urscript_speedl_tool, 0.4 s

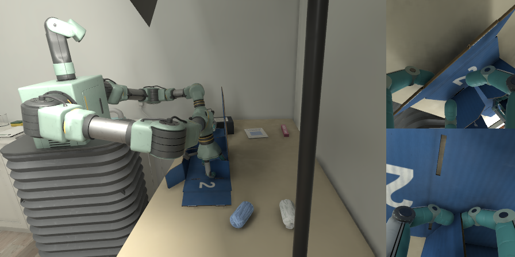R 43 494 849, 14 99 -2, 38 -4 93, 5, tips 0 -4 129, 5 12 127, -8 11 127. L 25 440 1187, 11 91 -41, 96 -21 -21, 46, tips 0 31 133, 28 -16 133, -26 -15 133. Base. Camera 1273, -3 32 95, 100 9 0

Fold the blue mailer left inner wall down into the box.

speedl(in_tool([0.000, 0.000, 0.000, 0.00, 0.00, 0.00]), a=5) # right
rq_move(255) # right
set_thumb([0.000, 0.000, 0.000]) # right
set_index([0.000, 0.000, 0.000]) # right
set_middle([0.000, 0.000, 0.000]) # right
speedl(in_tool([-0.094, 0.008, -0.066, -0.02, -0.16, 0.12]), a=5) # left
rq_move(135) # left
set_thumb([0.000, 0.036, 0.029]) # left
set_index([0.039, -0.023, 0.037]) # left
set_middle([-0.033, -0.019, 0.030]) # left
set_base([0.000, 0.000, 0.000])
